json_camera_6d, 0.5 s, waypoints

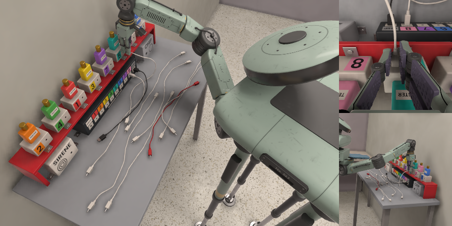R -198 -300 1131, -13 55 82, -40 73 -55, 13. Base. Camera 894, 0 -60 -80
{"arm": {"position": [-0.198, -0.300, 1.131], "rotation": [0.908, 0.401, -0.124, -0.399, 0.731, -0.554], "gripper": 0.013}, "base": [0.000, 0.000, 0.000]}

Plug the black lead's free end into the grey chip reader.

{"arm": {"position": [-0.183, -0.302, 1.119], "rotation": [0.908, 0.406, -0.105, -0.393, 0.735, -0.552], "gripper": 0.028}, "base": [0.000, 0.000, 0.000]}
